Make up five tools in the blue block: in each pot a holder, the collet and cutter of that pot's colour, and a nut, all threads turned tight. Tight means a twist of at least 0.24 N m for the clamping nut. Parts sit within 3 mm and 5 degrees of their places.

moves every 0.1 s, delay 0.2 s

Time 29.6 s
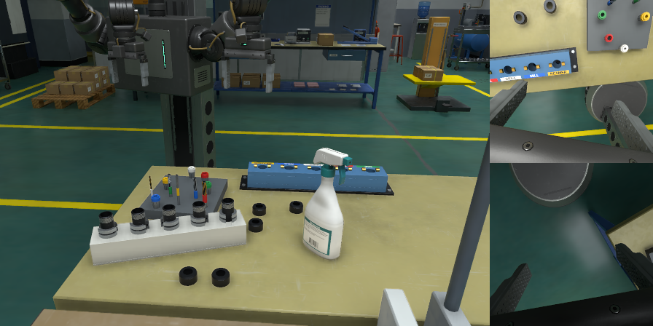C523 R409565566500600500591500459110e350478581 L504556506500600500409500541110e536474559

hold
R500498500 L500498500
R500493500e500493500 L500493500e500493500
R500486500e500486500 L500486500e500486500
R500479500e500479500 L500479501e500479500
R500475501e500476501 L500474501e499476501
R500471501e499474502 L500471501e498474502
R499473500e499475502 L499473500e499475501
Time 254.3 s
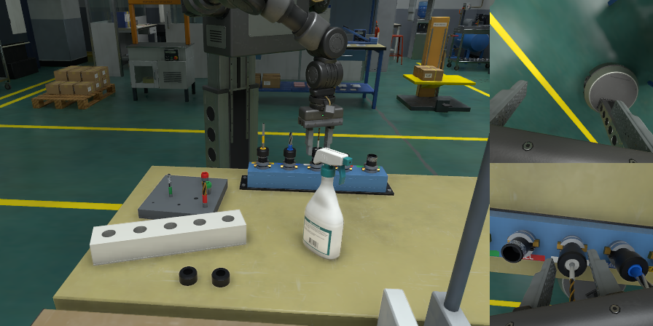C523 R554600503500600500407500464042e506493491 L664519635500600500421500439110e631436688

R500500500500442500500e500500500
R500500500500442500500
R500499500500441500500e500500500
R500499500500441500500
R500500500500442499500e498503499
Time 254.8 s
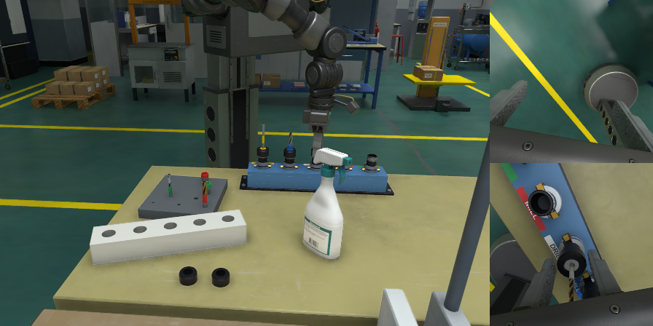C523 R554600503500600500492500400042e507492491 L664518635500600500421500439110e631436688

R500500500500441499500e498501499
R499500500500441500500e498503499
R500500500499441500500
R500500500500442500500e500500500
R500499500500441500500
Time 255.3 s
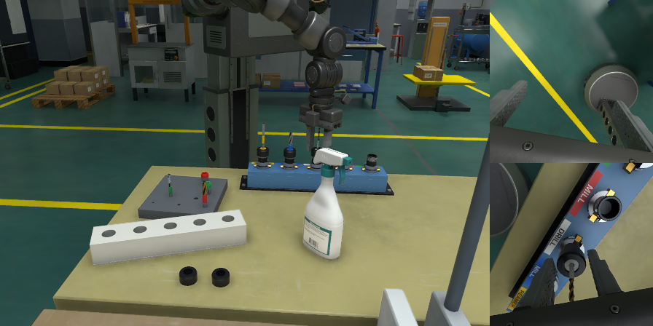C523 R553600503500600500581500441042e506492491 L664518635500600500421500439110e631437688

R499500500500444500500
R500500500500454500500
R500500500500469500500
R500500500500483500500
hold
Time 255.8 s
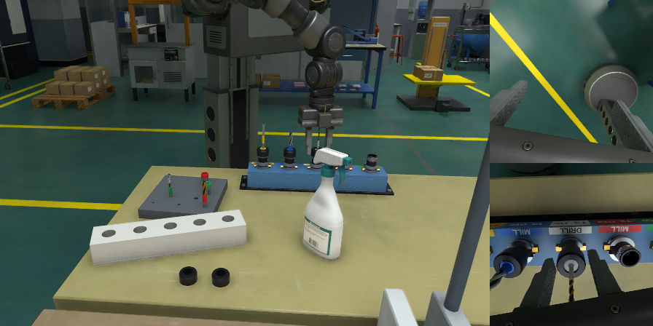C523 R553600503500600500598500522042e508489492 L664518635500600500421500439110e631437688

hold
R500500500500500500482
hold
hold
R500500500
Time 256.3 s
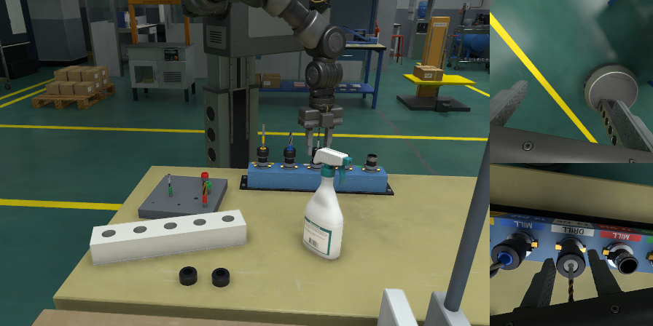C523 R553600503500600500596500527035e508489492 L664518635500600500421500439110e631437688

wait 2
R500500500500522500500
R500500500500544500500
R500500500500555500500
R500500500500555500500
R500500500500556500500
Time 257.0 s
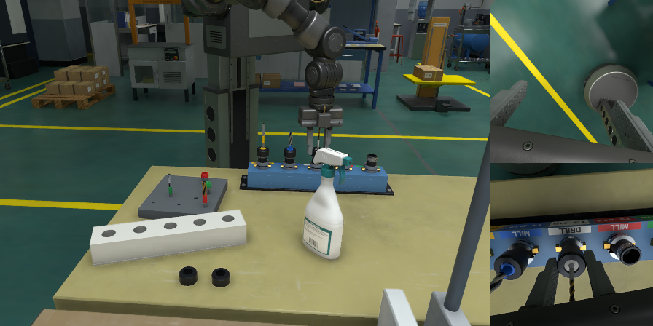C523 R553600503500600500599500490034e506492491 L664518635500600500421500439110e631437688

R500500500500556500500
R500500500501556500500
R500500500501557500500
R500500501500556500500
R500500501500556500500
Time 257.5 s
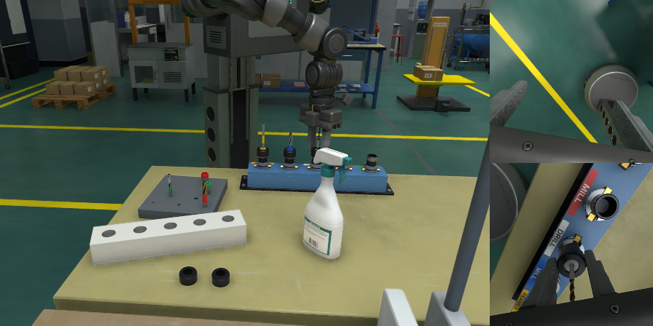C523 R554600503500600500548500412034e503499489 L664518635500600500421500439110e631437688

R500500501501556499500e496509497
R500500501501556499500
R500500501501557500500
R500500501501557500500
R500500501501556499500
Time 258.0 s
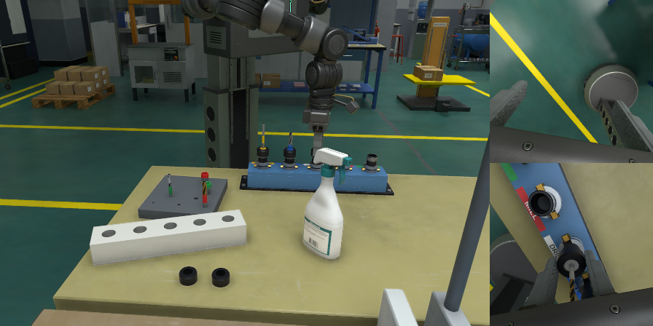C523 R553600503500600499454499411034e501504489 L664518635500600500421500439110e631437687

R500500501500555499500e499501500
R500500501500556499500
R500500501501557499500e498500499
R500500501501556499500e500499499
R500500501501556499500
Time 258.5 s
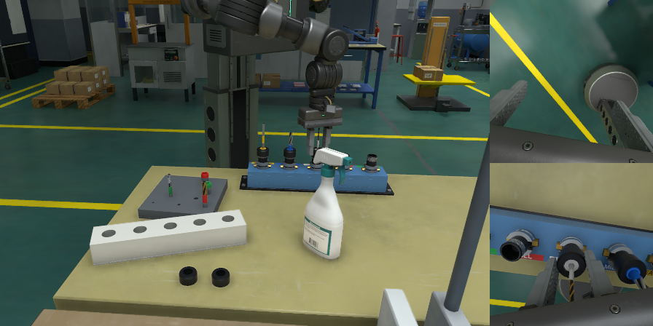C523 R553600503500600499402500479034e500506489 L664518634500600500421500439110e632436688

R501500501500556499500e500499500
R501500501500556500500e501499501
R501500500500556500500
R500500500500556499500e498498499
R500500500500556499500
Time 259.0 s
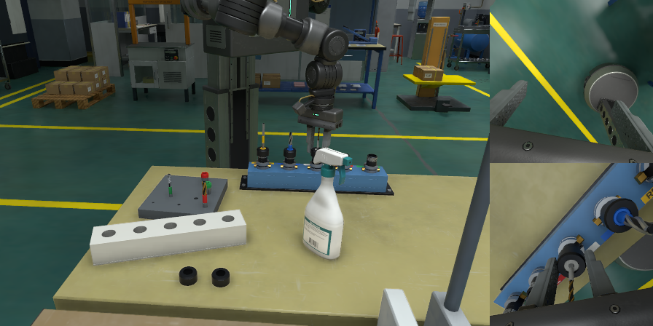C523 R553600503500600500435500576034e501506489 L664518635500600500421500439110e632436688

R500500500500556499500e499501499
R501500500500556500500e499500500
R500500500500556500500e500500500
R500500500500556500500
R500500500500554500500
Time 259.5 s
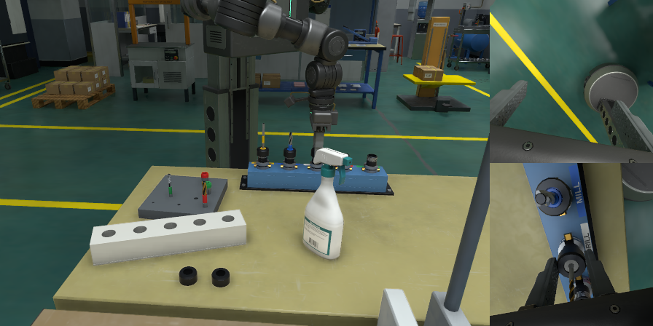C523 R553600503500600500526500596034e500506488 L664518635500600500421500439110e631437688

R500500500500544500500
R500500500500531500510e498504500
R500500500500516500508
hold
hold
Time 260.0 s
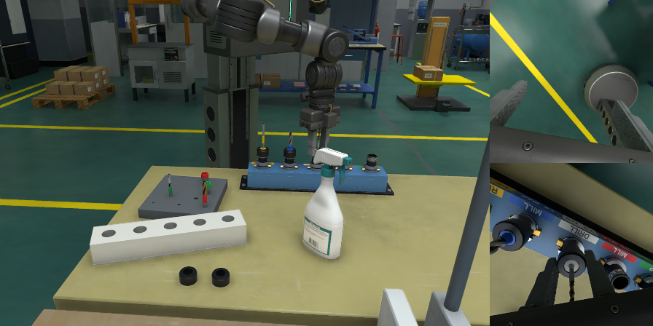C523 R553600503500600500585499553034e499510488 L664518635500600500421500439110e631436688

hold
hold
hold
hold
R500500500500477500500
R500500500500454500500
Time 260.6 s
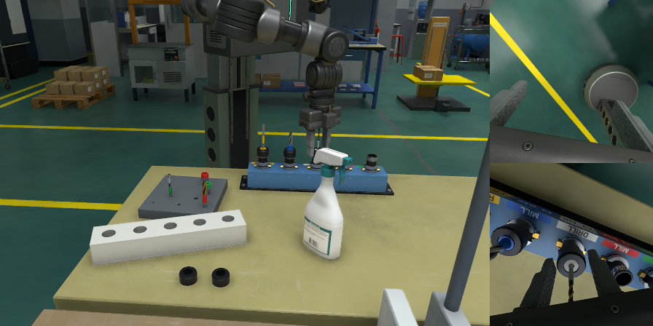C523 R553600503500600500586500551042e499510488 L664518635500600500421500439110e631436688

R500500500500441500500e505487501
R500500500499441500500
R500499500499440500500
R499500501500440500500
R500499500500440500500e503487501
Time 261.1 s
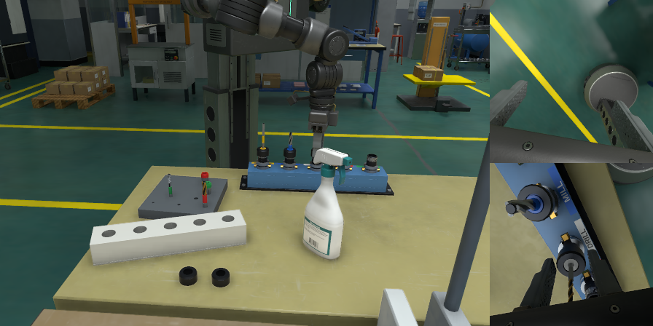C523 R553600503500600500512500599042e501505489 L664518635500600500421500439110e632436688

R500500500500441500500
R500500500500440500500
R500499500500441500500e505486502
R500500500500441500500
R500500500500440500500
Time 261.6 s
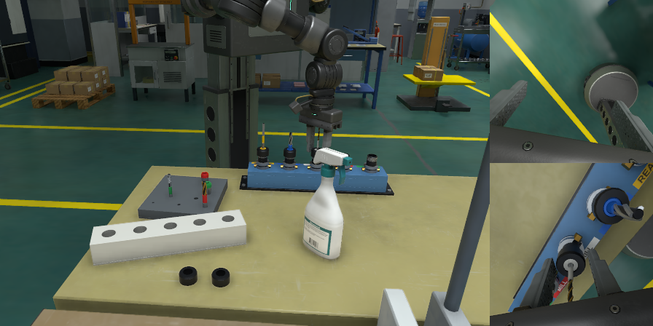C523 R554600503500600500421500561042e503499489 L664518635500600500421500439110e631436688

R500500500500440500500
R500499500499441500500e507486504
R499499500499441500500
R500499500500441500500e503494502
R500500500500441500500
